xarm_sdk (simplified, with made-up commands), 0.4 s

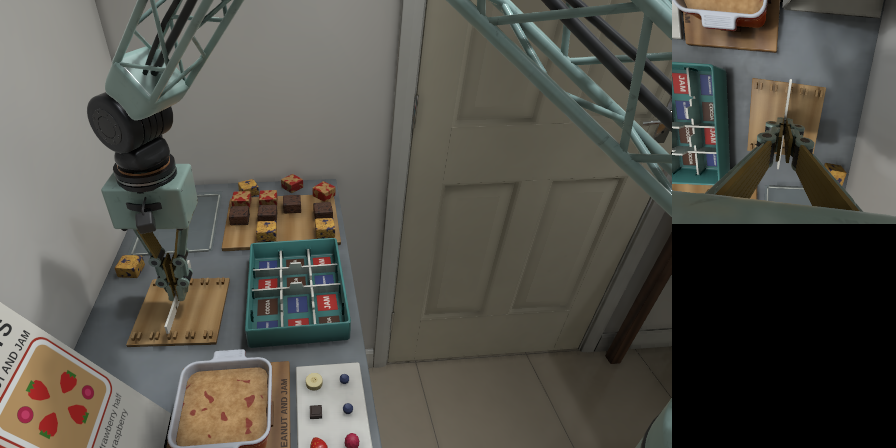R 770 -472 65, 1 0 -100, 100 -7 1, 3. Camera 534 184 677, -7 -80 -59, -100 9 0
arm.set_servo_cartesian([770.4, -471.6, 65.3, 179.6, 0.1, 86.2])
arm.set_gripper_position(14)

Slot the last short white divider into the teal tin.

arm.set_servo_cartesian([735.9, -465.1, 99.5, 179.2, -0.2, 72.9])
arm.set_gripper_position(0)
